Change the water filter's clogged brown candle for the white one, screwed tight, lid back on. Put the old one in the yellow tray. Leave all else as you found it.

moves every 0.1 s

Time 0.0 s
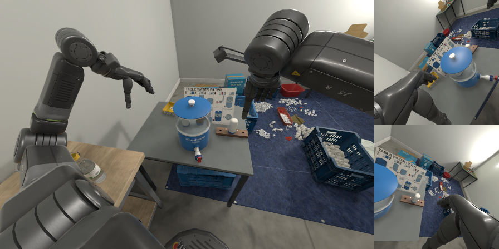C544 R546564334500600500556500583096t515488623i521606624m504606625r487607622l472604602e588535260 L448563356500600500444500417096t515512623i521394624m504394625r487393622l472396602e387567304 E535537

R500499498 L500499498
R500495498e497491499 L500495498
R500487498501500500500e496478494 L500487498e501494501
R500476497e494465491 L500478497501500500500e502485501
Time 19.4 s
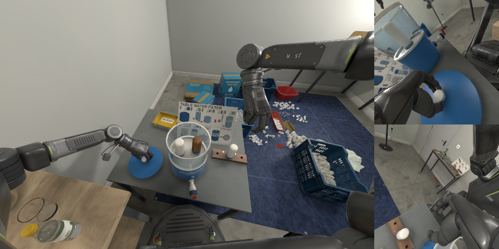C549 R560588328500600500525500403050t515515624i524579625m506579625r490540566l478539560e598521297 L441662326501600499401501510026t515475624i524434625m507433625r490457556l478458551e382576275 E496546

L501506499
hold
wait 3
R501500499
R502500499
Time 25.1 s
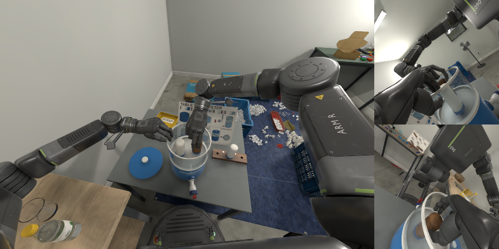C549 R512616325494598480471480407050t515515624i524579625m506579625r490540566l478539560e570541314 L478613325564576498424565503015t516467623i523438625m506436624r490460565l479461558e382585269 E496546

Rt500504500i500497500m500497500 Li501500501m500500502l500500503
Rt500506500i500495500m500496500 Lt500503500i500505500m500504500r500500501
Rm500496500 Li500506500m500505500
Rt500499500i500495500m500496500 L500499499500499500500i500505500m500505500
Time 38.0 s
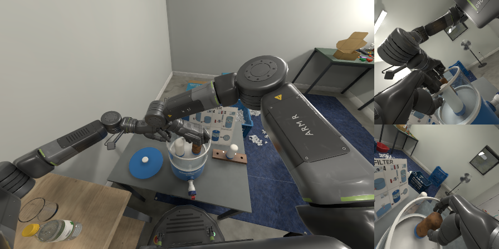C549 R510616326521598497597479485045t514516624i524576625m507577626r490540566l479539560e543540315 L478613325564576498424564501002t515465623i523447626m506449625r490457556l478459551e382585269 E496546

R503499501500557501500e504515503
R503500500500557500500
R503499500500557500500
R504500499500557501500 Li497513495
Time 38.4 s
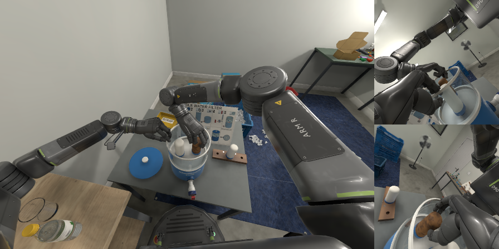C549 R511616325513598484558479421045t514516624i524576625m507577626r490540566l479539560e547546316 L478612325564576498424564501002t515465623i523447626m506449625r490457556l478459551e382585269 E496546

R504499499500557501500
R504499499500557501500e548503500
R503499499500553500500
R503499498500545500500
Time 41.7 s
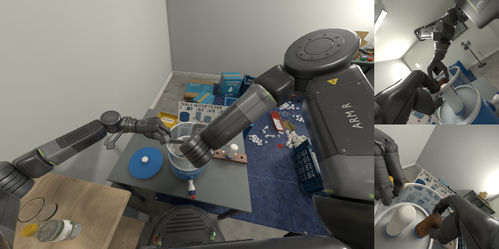C549 R510615325503598520512480597035t514521624i524570625m506572625r490542556l478542551e566528312 L478612325564577498423564501001t515465623i524448626m506449625r490457556l478459551e382584269 E496546

R501499498500443501500t503527492m500485495e588514477
R502499498501443501500t502519496i499492498m500489497e596530468
R502499499501450501500e578530466
R502499500501460501500t503521495i498491498m500488496e552522471
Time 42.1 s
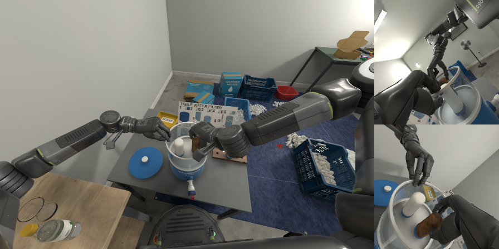C549 R510616324489598516443480580035t514520624i524570625m505572626r490543556l478542551e599535301 L478612325564577499423564501002t515465623i524448626m506449625r490457556l478459551e381584269 E496546

R500499500501477501500t502524493i498489497m500487495
R500499500501491501500t501522494i499491497m501488496
Rt501519496i499491498m501489497
Ri499492498m501490497
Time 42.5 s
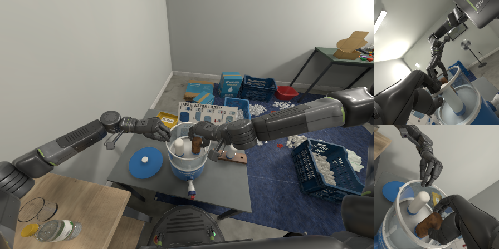C549 R510615324485598514428479566035t515520624i524570625m506571625r490543556l478542551e606537297 L478612325564577498423564501001t515465623i524448626m506449625r490457556l478459551e382584269 E496546

Rt501520495
Rt500511498i499496499m500494498
Rt500501500i500499500m500499500e502505500
R499499499500501500500t500499500i500501500m500501500e502510500
R500499499500503500500t500499500i500502500m500502500e505512499
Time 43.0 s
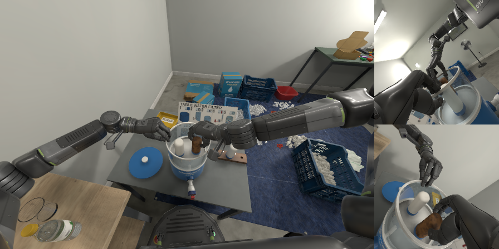C549 R510615325485598514428479567038t515518624i524571625m506572626r490543556l478542551e606539297 L478612325564577498423564501001t515465623i524448626m506449625r490457556l478459551e382585269 E496546

R500499499500508501500t500499500i500503500m500502500e502516501
R500499500501516501500t501498500i500503500m500503500e498523505
R499501499500526500500t501498500i500503500
R498499499500536500500
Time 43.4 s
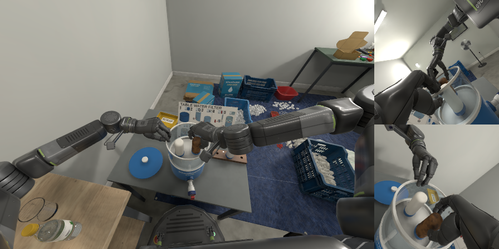C549 R510616325488598517444479580044t515516624i524574625m506575626r490543556l478542551e605547300 L478612325564577499423564501001t515465623i524448626m506449625r490457556l478459551e382585269 E496546

R498499500500545500500t500499500m500501500r500498504l500498503e447513534
R498499500500552500500t500501500i500501500e431511537
R498499500500556499500i500501500r500498507l501498506e417499534
R498499500500558499500i500501500r500500504l500500504e414484526
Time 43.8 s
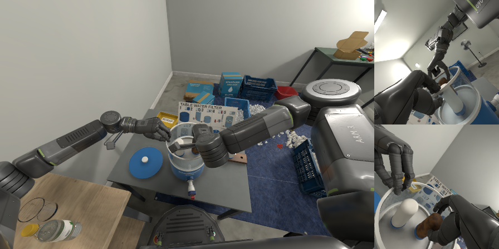C549 R510616325500598520505480598045t515516624i524576625m506576626r490541560l478540554e581551312 L478612325564577498423564501001t515465623i524448626m506449625r490457556l478459551e382584269 E496546

R498498501501558498500r500500504l501500502e415473515
R499498502501558498500i500501500l500500502e425468505 Lt503487495m500504497
R500498502500558499500r500500502e437468498
R502498502500559500500r500500502e448473494
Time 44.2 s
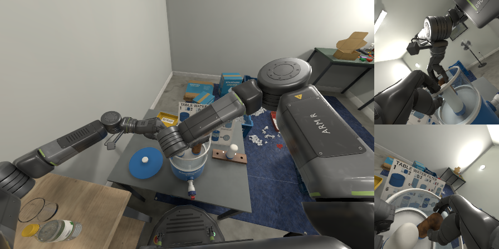C549 R510616325515598514572479567045t515517624i524577625m506576626r490541564l478540558e553540316 L478612325564577498424564501001t516465623i524448626m507449624r490457556l478459551e382585269 E496546

R502498501500559500500l500500501e462485494
R501497502500559500500r500499501l501500501
R501498502500558500500r500499501
R503500501500557500500e498520503
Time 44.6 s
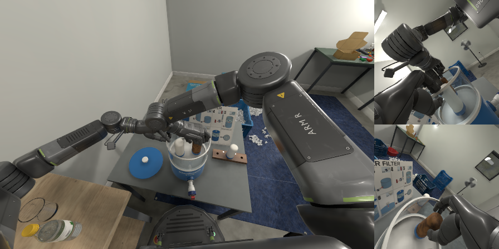C549 R510615326521598499598479495045t515517624i524577625m506576626r490541566l479540559e543540315 L478613325564576498424564501001t516465623i524448626m507449624r490457556l478459551e382585269 E496546

R503499500500557500500l500499501
R504499500500557500500e512513503
R503499500500558501500
R504500500500558501500
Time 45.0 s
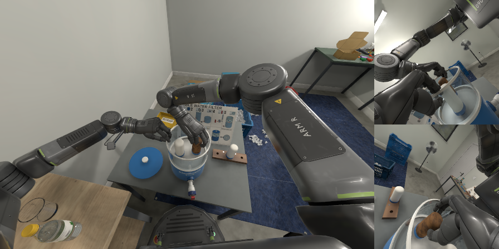C549 R511615325514598485566479427045t515517624i524577625m506576626r490540566l478539560e547545316 L478612325564576498424564501001t516465622i524448626m507449624r490457556l478459551e382585269 E496546

R504499499500557501500
R504499498500557500500
R503498498500553500500
R502499498500544501500
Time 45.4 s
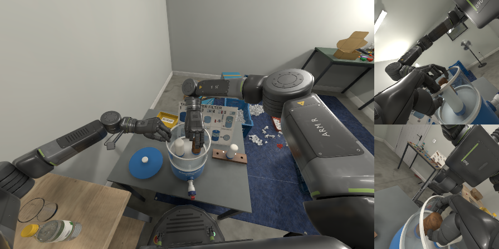C549 R511615325500598480497480402045t515517624i524577625m506576626r490540566l478539560e565548316 L478612325564577498423564501001t516465623i524448626m507449624r490457556l478459551e382585269 E496546

R501499498500531501500
R501499498500516501500
hold
hold
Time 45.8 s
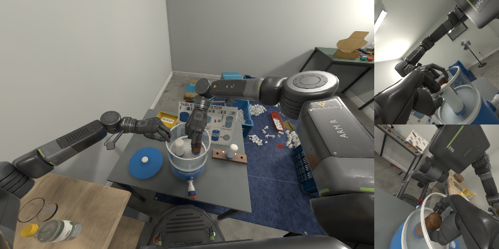C549 R511615325494598480470479407045t515517624i524577625m506576626r490540566l478539560e574548314 L478612325564577498423564501001t516465623i524448626m507449624r490457556l478459551e382585269 E496546

R501499499500499500500t500503500i500498500m500496499
R501499498500498500500t500505500i500496500m500494499
R501499498500497500500i500496500
R501499498500495500500t500499500i500496500m500499500
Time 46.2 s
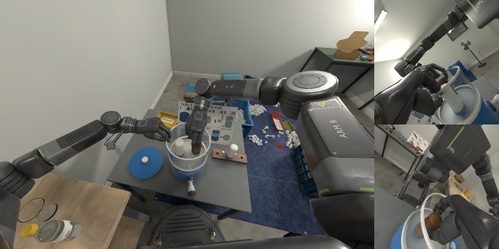C549 R511615325494598480471479407040t515518624i524574625m506573625r490540566l478539560e573548314 L478612325564577498423564501001t516465623i524448626m507449624r490457556l478459551e382585269 E496546

R501499498500488500500i500496500m500501500
R500499498500479500500i500496500
R499499499500469500500i500496500
R499500500501460500500i500496500
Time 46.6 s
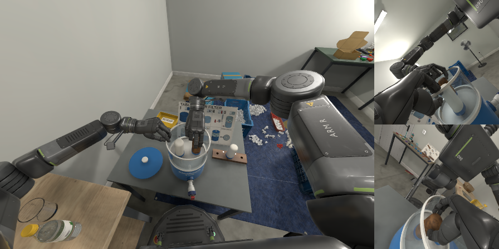C549 R511615324498598479490479403040t516516624i524570625m506573625r490540566l478539560e566549316 L478612325564577498423564501001t516465623i524448626m507449624r490457556l478459551e382585269 E496546

R498500500501451500500t499506500i499499500m500498500
R498499499500445500500t500517497i499493498m500493498r500500498l501501498
R498499499500443499500t501527494i498488497m499488497r500500497e459491498
R498499498500442499500t501529492i498485496m499488496l501500497e465483496
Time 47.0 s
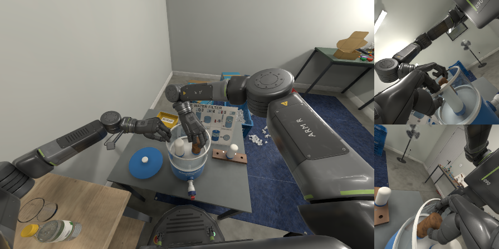C549 R511615325511598483552480417037t516519624i524570625m506572625r490540565l479539559e550547316 L478612325564576498424564501001t516465622i524448626m507449624r490457556l478459551e382585269 E496546

R498498498500441500500t501529492i498484496m499487496r500500497l501500497
R499498497500441500500t500528492i498483495r500500497
R499498497500442500500r500500497l500500498
R499498497500442499500r500500497l500500498
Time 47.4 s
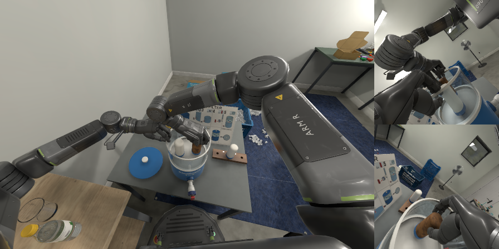C549 R511615325520598498597480488035t517520624i524570625m505571625r490540561l479539555e543540314 L478612325564576498424564501001t516465622i524448626m507449624r490457556l478459551e382584269 E496546

R499498497500442500500
R500498496500442500500r500501497l500501498
R500499496500442500500
R501499496501441500500
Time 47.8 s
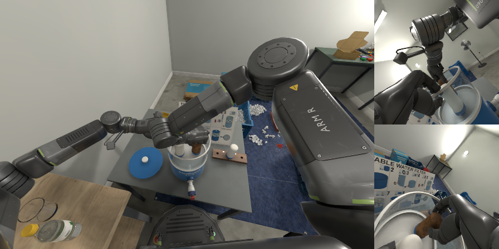C549 R510615325518598511583479552035t516520624i524570625m505571625r490540558l479540553e547531313 L478612325564576498424564501001t516465622i524448626m507449624r490457556l478459551e382584269 E496546

R501499496500442500500m500486495r499501498l500501498e541489499
R502499496500442500500t500524494i499485496m501488496e559501500
R502499497500442500500t501526493i498484496m501487496e565499494
R502499497500442501500t501528492i498483495m500486495r500502499l500501499e573497485
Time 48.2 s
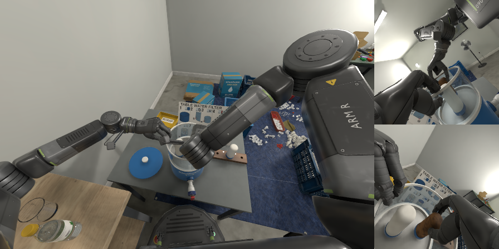C549 R510615325505598520522479595035t515520624i524569625m506571625r490541556l478541551e566528312 L478612325564576498424564501001t516465623i524448626m507449624r490457556l478459551e382585269 E496546

R502499497500442501500t502528492i498484495l500501500e590513476
R503499497500444501500e598529467
R503499498501451500500e581531465 Le501500500
R503498499501460501500e553522470
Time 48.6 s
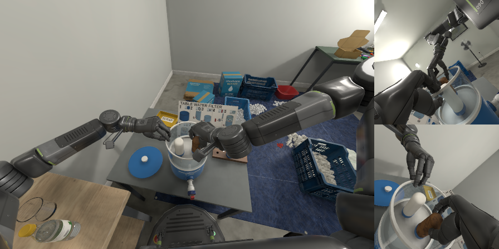C549 R510614323490598517449480584035t514520624i524569625m506571625r490543556l478542551e599534301 L478611325564577498423564501001t516465622i524448626m507449624r490457556l478459551e381584269 E496546

R502498500501477501500
hold
Rt504525493i498487496m500488496
R500499501500500500500t504520495i498489497m500491497
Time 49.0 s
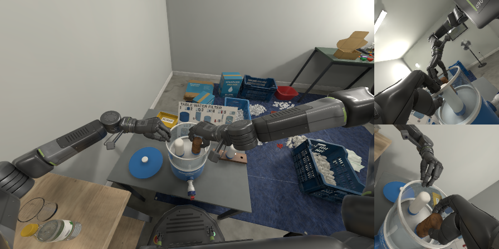C549 R510615323485598514428479566035t514520624i524568625m506571625r490543556l478542551e606537297 L478612325564577498423564501001t516465622i524448626m507449624r490457556l478459551e382584269 E496546

hold
hold
Rt501511498i499494499m500495499e504506500
R500499499500501500500t499500500i501500500m500500501
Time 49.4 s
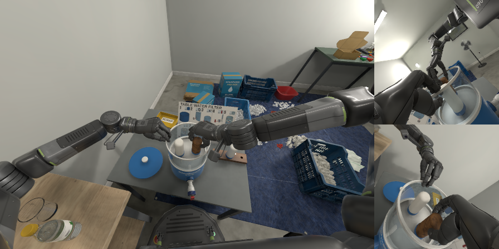C549 R510615324485598514428479566035t515519624i524568625m506571625r490543556l478542551e606538297 L478612325564577498423564501001t516465622i524448626m507449624r490457556l478459551e382584269 E496546

R500499499500503500500t499499500i500501500m500501500e503510500
R500499499500505501500t500499500i500502500m500502500e503512500
R500499499500512501500t500499500i500502500m500502500e500521503
R500499499500520500500t500498500i500503500m500503500e493524509
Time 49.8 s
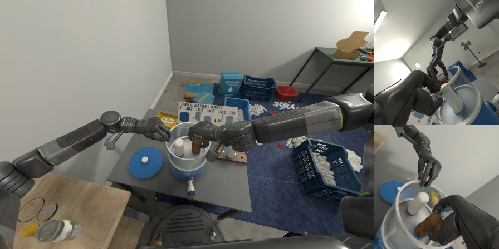C549 R510615324486598515434479572040t514517624i524571625m506574625r490543556l478542551e607543297 L478612325564577498423564501001t516465622i524448626m507449624r490457556l478459551e382584269 E496546

R499500499500531500500t500497500i500505500m500504500r500498504l501498502
R499499499500541500500t501499500i499505500l500499503e457516530
R498499500500549500500t501501500m500501500r500498507l501498506e437511537
R497499500500554499500l500499504e422506537
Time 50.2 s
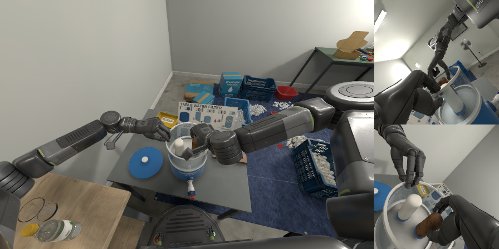C549 R510615324494598520477480595046t515515624i524576626m507577625r490541560l478540554e593550307 L478612325564577498423564501001t516465622i524448626m507449624r490457556l478459551e382584269 E496546

R497500500500557499500e415493531 Lt503488496
R498499500501558499500r500500502l500500502e414478520
R499498501501558499500r500500502e420469509
R500498502500558498500r500500502e432469501
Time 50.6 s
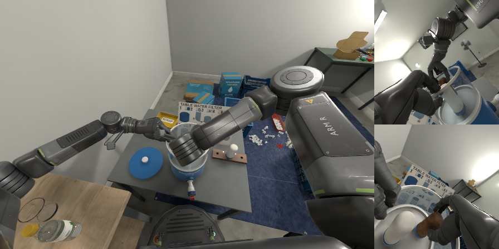C549 R510616324510598518550480584045t515517624i524577626m507577625r490541564l478540558e562544316 L478613325564576498424564501001t516465622i524448626m507449624r490457556l478459551e382585269 E496546

R501498502500558499500r500500502l501500501e442469495
R501498502500559499500e453477493
R501497502501558500500l500500501
R501498502500557500500l500499501
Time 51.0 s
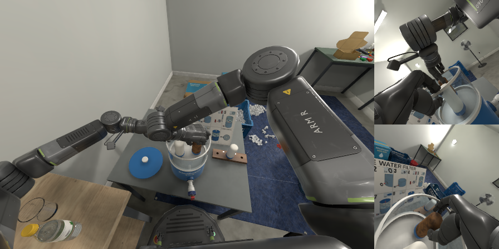C549 R510615325520598506595479524045t515517624i524577626m507577625r490541566l479540559e544536314 L478612325564576498424564501001t516465622i524448626m507449624r490457556l478459551e382584269 E496546

R503499501500557501500e497519503
R503499501500557500500e501514502
R503499501500558500500
R503500500500558500500
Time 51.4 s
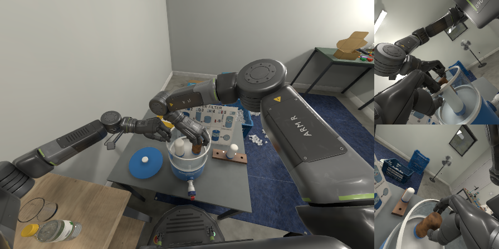C549 R511615325518598490584479449045t515517624i524577626m507577625r490541566l479539560e544543315 L478612325564576498424564501001t516465622i524448626m507449624r490457556l478459551e382584269 E496546

R504499500500557501500e526511504
R504499499500557501500
R504499499500557501500
R503499498500555501500
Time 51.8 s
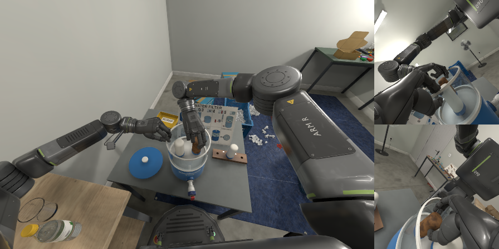C549 R511615325505598480524479405045t515517624i524577626m507577625r490541566l479539560e557547316 L478612325564576498424564501001t516465622i524448626m507449624r490457556l478459551e382584269 E496546

R503499498500548500500
R502499498500539500500
R501499498500523501500
R501498498500509501500
